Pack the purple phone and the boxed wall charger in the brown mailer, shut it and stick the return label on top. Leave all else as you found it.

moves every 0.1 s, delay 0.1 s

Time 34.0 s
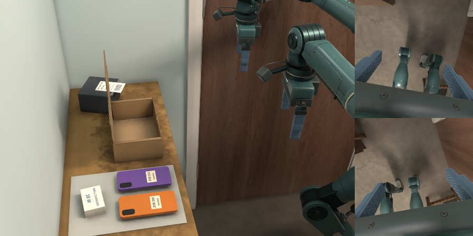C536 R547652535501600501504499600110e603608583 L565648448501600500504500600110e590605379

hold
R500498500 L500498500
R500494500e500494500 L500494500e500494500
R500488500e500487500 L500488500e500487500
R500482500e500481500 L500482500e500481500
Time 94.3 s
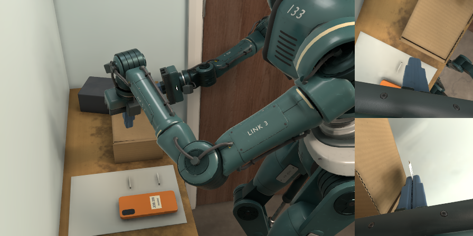C536 R470673511405520474480402498000e577647574 L465664468491597523591499541000e510633395

R508520471500493500500e501513485
R503519482500496500500e500511487
R500513492500498500500
R500507498
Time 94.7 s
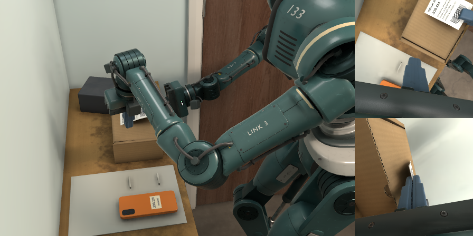C536 R472680502408519467481402497000e578652569 L465664468491597523591499541000e510633395

R500503500
hold
hold
hold
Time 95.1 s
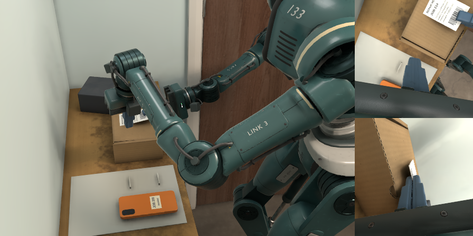C536 R472681502408519467481402497000e578652568 L465664468491597523591499541000e510633395

L497504510
L495508522
L492513535
L489516544
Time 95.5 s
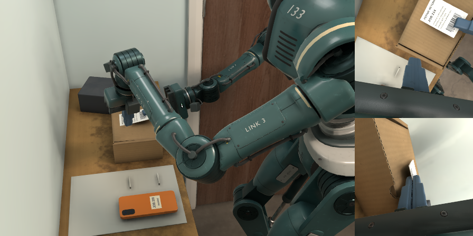C536 R472681502408520467481402496000e578652568 L463668476491597523591499541000e509633403

L488518549
L489519548
L492522539
L495524528
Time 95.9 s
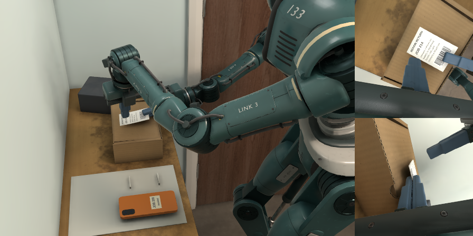C536 R472681502408520467481402496000e578652568 L459676495491597523591499541000e508629423

L496521516
L498516507
L499511502
L500506501
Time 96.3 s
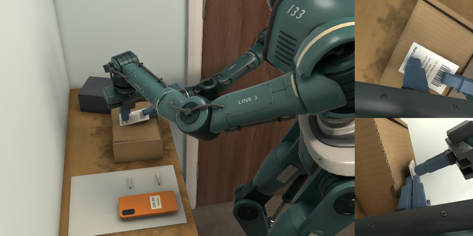C536 R472681502408520467481402496000e578652568 L458683500491597523591499541000e510629428

R500500500 L500504500
hold
hold
R500500500500500500510
